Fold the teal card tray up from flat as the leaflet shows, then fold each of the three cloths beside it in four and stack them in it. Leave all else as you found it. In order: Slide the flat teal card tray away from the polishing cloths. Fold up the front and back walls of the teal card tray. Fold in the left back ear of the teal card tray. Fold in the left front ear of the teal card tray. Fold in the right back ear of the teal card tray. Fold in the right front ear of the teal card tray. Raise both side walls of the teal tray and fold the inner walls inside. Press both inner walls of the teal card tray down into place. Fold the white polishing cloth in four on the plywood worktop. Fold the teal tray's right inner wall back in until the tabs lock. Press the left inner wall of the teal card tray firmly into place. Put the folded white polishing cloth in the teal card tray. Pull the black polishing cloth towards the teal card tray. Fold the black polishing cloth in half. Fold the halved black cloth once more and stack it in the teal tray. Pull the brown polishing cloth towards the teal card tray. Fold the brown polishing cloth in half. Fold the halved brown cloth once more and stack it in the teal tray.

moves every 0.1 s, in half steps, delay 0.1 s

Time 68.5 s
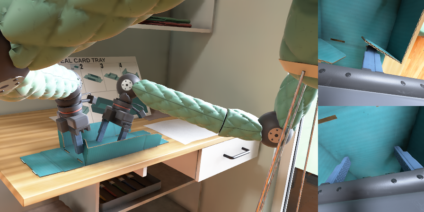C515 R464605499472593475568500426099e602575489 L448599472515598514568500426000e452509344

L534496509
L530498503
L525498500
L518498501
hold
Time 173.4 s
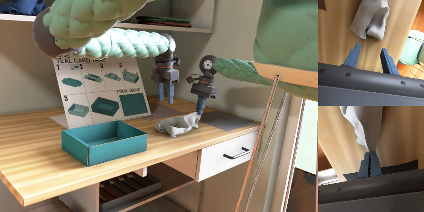C515 R551593580488599490436500576002e674537534 L513573546512599510565499424045e446508429

R507504504
hold
hold
hold
L502500496500494500500
L502504496500486500500
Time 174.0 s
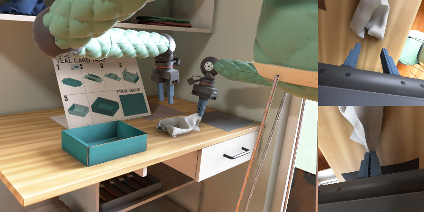C515 R552594581488599490436500576002e675537534 L513573546512599510565499424045e446508429

L505508496497478501500
L507508495497474501500
L509510496497468501500
L507512495497466501500
L508514493496466500500
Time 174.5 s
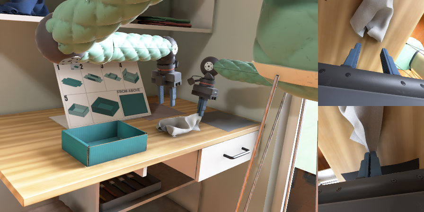C515 R552594581488599490436500576002e675537534 L514576546510599510579498439045e448512429

L507512492496466500500
L507512495497464501500
L507512495497464501500
L510512494497466501500e519516510
L508512493497466501500e519514510
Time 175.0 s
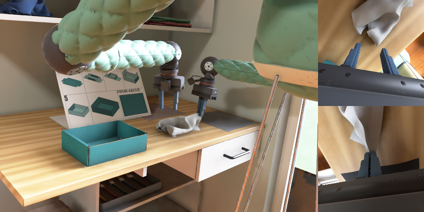C515 R552594581488599490436500576002e675537534 L516580545507599509594497467045e452518428

L508512493496466500500
L508512493496466500500
L508514493497464501500
L507512495497464501500
L507512495496466500500
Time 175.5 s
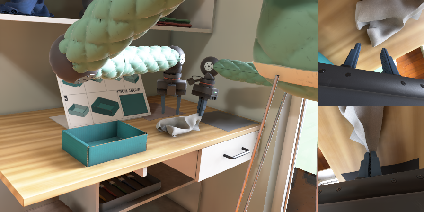C515 R552594581488599490436500576002e675537534 L518584544503600507600497502045e457524428

L507512495496466500500
L510512494497466501500
L510512494497466501500
L508512493497466501500e522514510
L507512495497466501500
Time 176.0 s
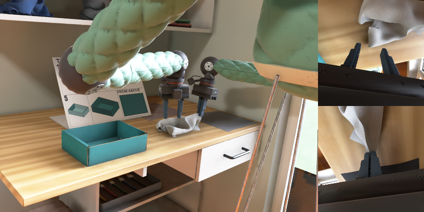C515 R552594581488599490436500576002e675537534 L520588543501600504595497531045e461528428

L508512493496466500500
L508512493496466500500
L507512495497468501500
L507510495497472501500
L506504494497480501500
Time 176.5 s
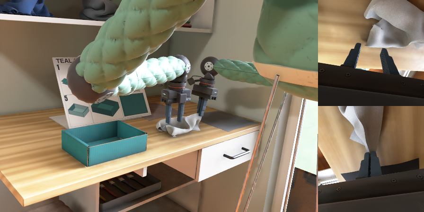C515 R552594581488599490436500576002e675537534 L522592542500600501581499559045e466533427

L505502496500486500500
hold
L499500497500498500500
hold
hold
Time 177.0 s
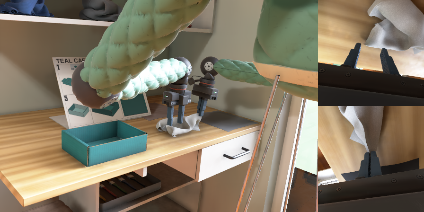C515 R552594581488599490436500576002e675537534 L523594542500600500574500567045e468535427

L502500496
L502506496
L501514498
L499518497
L499520497
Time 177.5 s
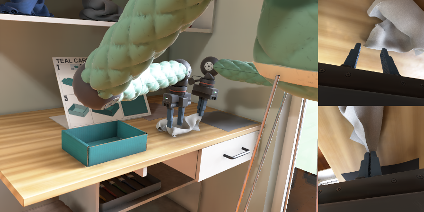C515 R552594581488599490436500576002e675537534 L523596542500600500574500567045e469536427

L499522497
L501522498
L502524496e511502508
L502520496
L499516497
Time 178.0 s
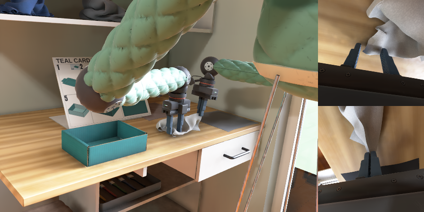C515 R552594581488599490436500576002e675537534 L523603542500600500574500567045e471538427

L499512497
L499508497
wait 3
L501500498
L501500498500500500492
hold
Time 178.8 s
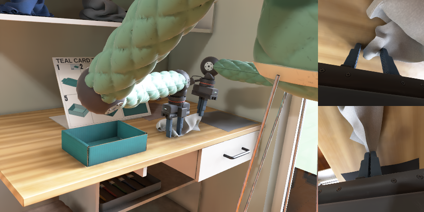C515 R552594581488599490436500576002e675537534 L523606542500600500574500567045e471539426

hold
L500500496499500502497
L500500496499500502490
hold
L499500497502500501509
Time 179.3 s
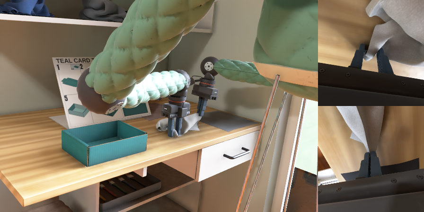C515 R552594581488599490436500576002e675537534 L523606542500600500574500567028e472539427

hold
hold
hold
L499498497500500500492
hold
hold
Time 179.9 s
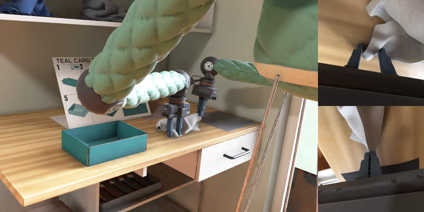C515 R552594581488599490436500576002e675537534 L523606542500600500574500567037e471539426

hold
L500498496499500502490
L500500496499500502490
L501500498500500500500
hold
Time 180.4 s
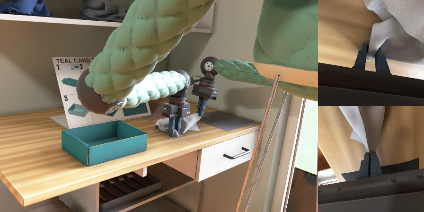C515 R552594581488599490436500576002e675537534 L523606542500600500574500567019e471539426

hold
L500498496500500500491
L500498496500500500491
hold
L499500497500500500493
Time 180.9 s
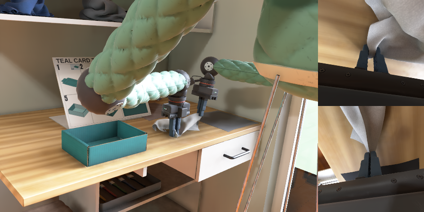C515 R552594581488599490436500576002e675537534 L523606542500600500574500567013e471539426

hold
hold
hold
L499498497499500502494
hold
hold
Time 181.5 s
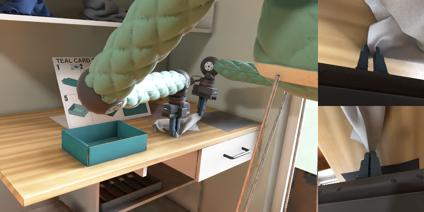C515 R552594581488599490436500576002e675537534 L523606542500600500574500567011e471539426

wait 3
L502492496
L503486495
L506480489
L507476483
L512478477
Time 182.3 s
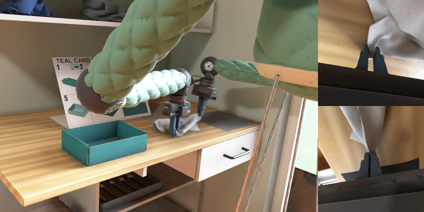C515 R552594581488599490436500576002e675537534 L524604541500600500574500567011e471538426

L517484473
L521490470e498504495
L521494470e499504493
L521496470e502506492
L521500470e505508491
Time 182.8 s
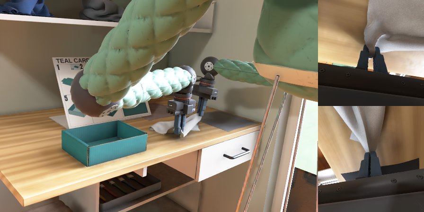C515 R552594581488599490436500576002e675537534 L528601534500600500574500567011e469540422

L519504474e506508494
L517504477
L512504482
L508502486
L505500491
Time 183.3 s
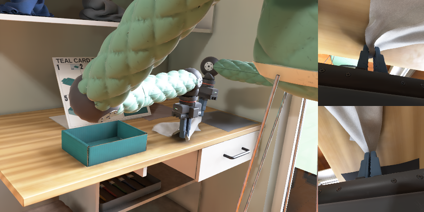C515 R552594580488599490435500576002e675537534 L532602529500600500574500567011e469542419

hold
hold
hold
hold
L500504496
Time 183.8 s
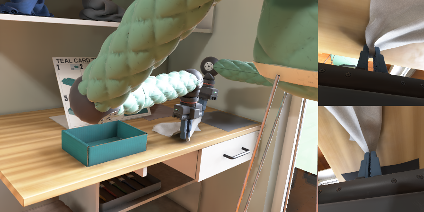C515 R552594581488599490435500576002e675537534 L533602528500600500574500567011e469542419

L501510494500500500523
L501508494
hold
hold
hold
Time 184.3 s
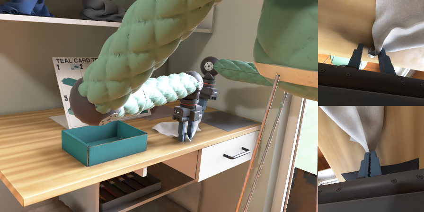C515 R552594581488599490436500576002e675537534 L533604527500600500574500567034e470543418

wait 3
L500484496500502500503
L501470494500504500506
L499458493500508500500
L499452493500514500500
L497456496500524500500
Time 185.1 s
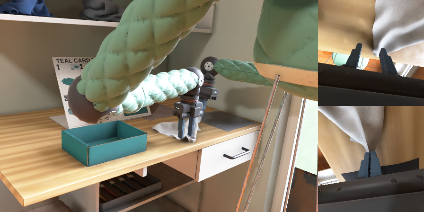C515 R552594581488599490436500576002e675537534 L533599527500600500576500565040e468542418

L495466502500532500500e480468524
L490474506500536500500e480466525
L489476508500536500503e483468523
L488480509501534498500e486470522
L485482510500536500500
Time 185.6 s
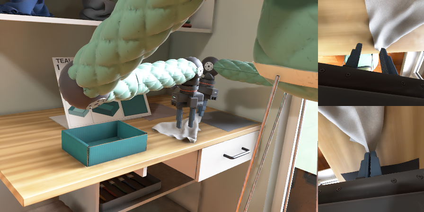C515 R552594581488599490436500576002e675537534 L531591528500600500591500541040e462534422

L484486509500536500500
L485486510500536500500
L485488510500536500500
L486488509500536500500
L486490509500536500500
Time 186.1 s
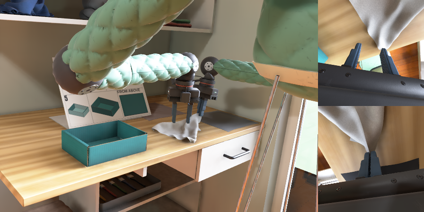C515 R552594581488599490436500576002e675537534 L527588531500600500600500510043e458527426

L490492506500536500500
L492490507500536500500
L493490510500536500500
L493492508500536500500e498474521
L493492510500536500500e496472520
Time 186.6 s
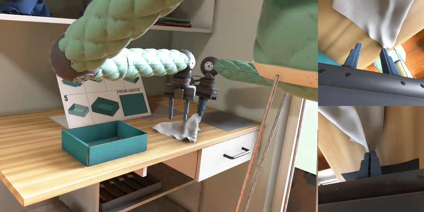C515 R552594581488599490436500576002e675537534 L525586534500600500597500476043e455521429

L493492510500536500500
L495492509500534500500
L497492510501536498500
L498494508501536498500
L496494507502532501500
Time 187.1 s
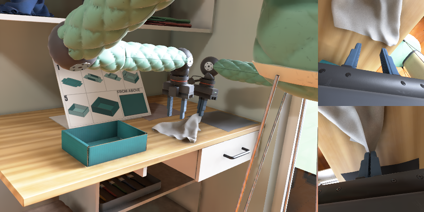C515 R552594581488599490436500576002e675537534 L523585537500600500584500446043e453515433

L496494507502526501500
L497496505500520500500
L499498502500516500500
hold
hold
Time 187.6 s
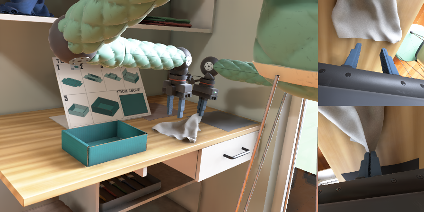C515 R552594581488599490436500576002e675537534 L522585540500600500569500427043e453511435

hold
L502510496500496500500
L505522498500492500500
L508532498500490500500
L508536498500488500500e523520508
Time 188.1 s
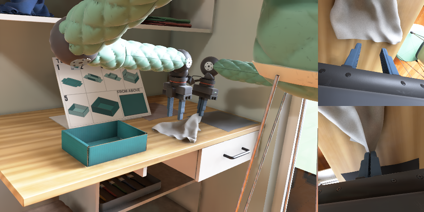C515 R552594581488599490436500576002e675537534 L523587540500600500571500429043e454513435

L508540498500486500500e523520508
L507538499502486501500
L506534497500490500500
L506524497500492500500
L503512499
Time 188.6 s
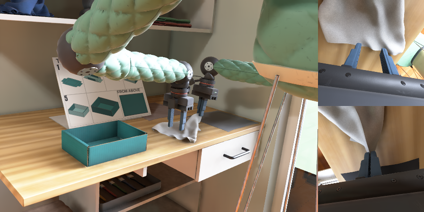C515 R552594581488599490436500576002e675537534 L524598540500600500578500437043e458518435

L501502498
hold
hold
L499504497
L499512497
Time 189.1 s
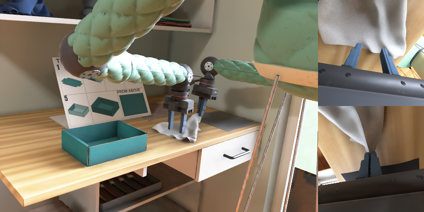C515 R552594581488599490436500576002e675537534 L525600540500600500579500439043e459519434

L499518497
L498520499
L498518499
L498514499
hold
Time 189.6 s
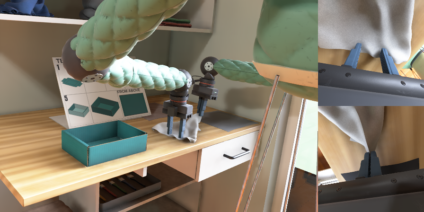C515 R552594581488599490436500576002e675537534 L524605540500600500579500439043e461522434

hold
hold
hold
L499498497501500498493
hold
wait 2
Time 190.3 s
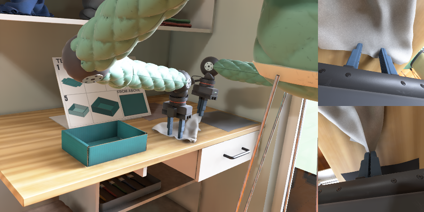C515 R552594581488599490436500576002e675537534 L524606540501600500579500439037e461522434

L502498496502500501494
hold
L502498496500500500500
hold
L501498498500500500494
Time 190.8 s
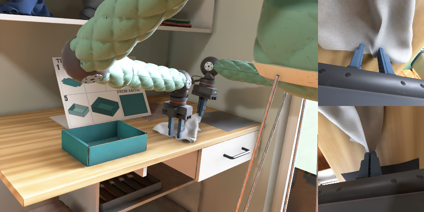C515 R552594581488599490436500576002e675537534 L524606540500600501579500439031e461522434

hold
hold
hold
L499498497500500500494
hold
hold
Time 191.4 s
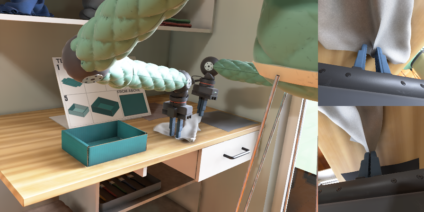C515 R552594581488599490436500576002e675537534 L524606540500600500579500439019e461522434

hold
L500500496500500500494
hold
L501500498
L501500498
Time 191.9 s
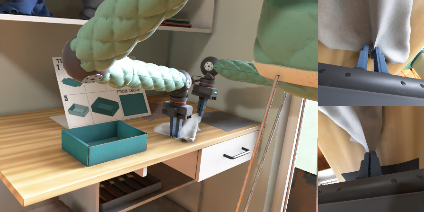C515 R552594581488599490436500576002e675537534 L524606540500600500579500439014e461522434

L499500497500500500495
L500500496
hold
hold
L500500496500500500495
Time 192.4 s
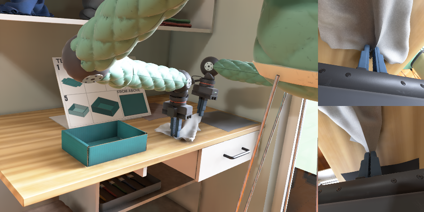C515 R552594581488599490436500576002e675537534 L524606540500600500579500439009e461522434

L500500496500500500495
hold
hold
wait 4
R501488498500498500500 L499486497
R501480498500496500500 L497470496
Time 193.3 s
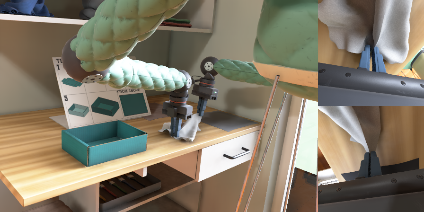C515 R552594581488599490435500576002e675537534 L524605540500600500579500439007e461522434

R498470499500492500500 L497452494500498500500
R496462500500490500500 L495440493e485474508
R493456501500488500500 L495432493500496500500
R492456498500486500500 L493434492500494500500
R488454496501484498500 L493434487500490500500
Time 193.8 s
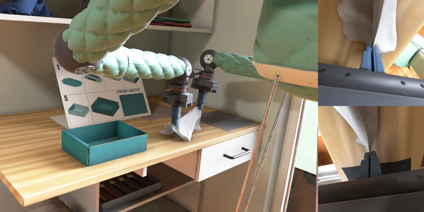C515 R551586581489599489429500571002e674534537 L523592539500600500581500441002e456517434

R483450498501482498500e471494521 L493436483500488500500
R477452497500478500500e464496519 L493436483500484500500
R473456495500476500500e461496522 L493442480500482500500
R469462495500472500500 L494452478500482500500
R466468495500472500500 L495464479500482500500
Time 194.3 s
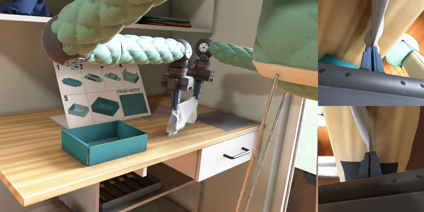C515 R546575581492599487417500555002e669531543 L521576535500600501588500452002e450512431

R463474493500472500500 L499472481500480500500
R463478493500472500500 L500476479500478500500
R461482492500470500500 L498478478500476500500
R461484492500472500500 L498482478500478500500
R458486489502472501500 L500486479500476500500
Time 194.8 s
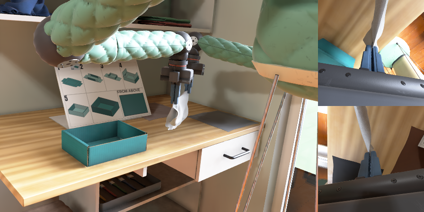C515 R535569580496599485404501529002e656530549 L520570530500600501596500472002e447513426

R457488488502472501500 L502488480500474500500e501508494
R454492489500472500500 L500494479498474499500e501508494
R449496486500470500500 L499496477498472499500
R448498483500472500500 L498498478500472500500
R447496480500472500500 L500498479500472500500
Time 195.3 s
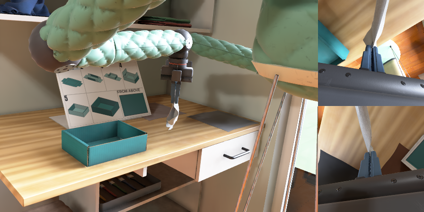C515 R523568577500599485400500505002e646530552 L520568526500600500600500495002e446515423

R448494479500472500500 L501498482500472500500
R447496476501472503500e438492514 L500496484500472500500
R449498477502472501500e443480521 L497496485500472500500
R449496477500470500500e438482519 L497498485500470500500
R446496473500470500500 L499498486500470500500
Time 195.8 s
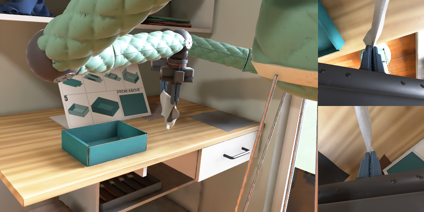C515 R509568572504599485402500479002e632528556 L519568522500600500598500520002e447520419

R447496471499472502500 L498498487500472500500
R450496471500472500500 L497498489502472501500
R450498471500472500500 L497498489502472501500
R449498468500472500500 L496498491500472500500
R450500466500472500500 L495500493500472500500
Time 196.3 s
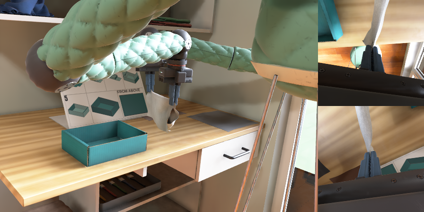C515 R495568566507599486411500454002e617528557 L518569519500600500589500546002e448525415

R453502465502472501500 L495502493500472500500
R453500465502472501500 L495502493500472500500e506512494
R465500472500478500500 L496500495500478500500
R473498479500484500500 L496500495500484500500
R489498487
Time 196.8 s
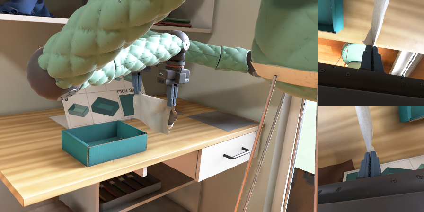C515 R483570558511599489425501434002e603527556 L517570518500600500575500566002e450529412

hold
L501496498
hold
hold
hold
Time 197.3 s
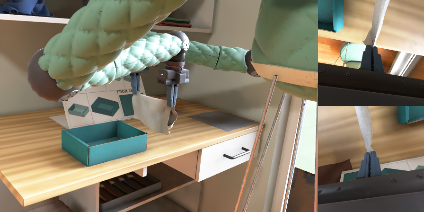C515 R482569557511599489425501434002e602527556 L517570518500600500575500566002e450529412

hold
hold
hold
hold
hold
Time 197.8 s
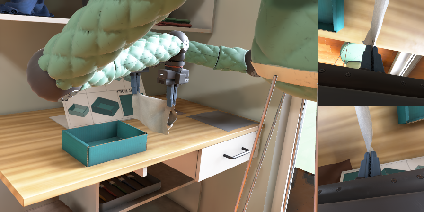C515 R482569557511599489425501434002e602527556 L516570518500600500575500566002e450529412

hold
R499500497 L502500496
R498502499 L502502496
R498506499 L503506495
R498506499 L503508495
R498506499 L503506495
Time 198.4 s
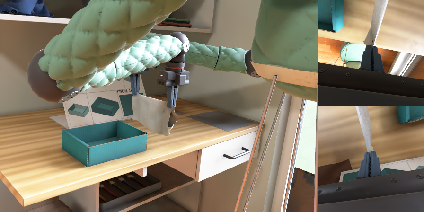C515 R482571557511599489425500434002e602528555 L517572518500600500575500566002e450530412

L502502496
R501500498
R501498498
hold
hold
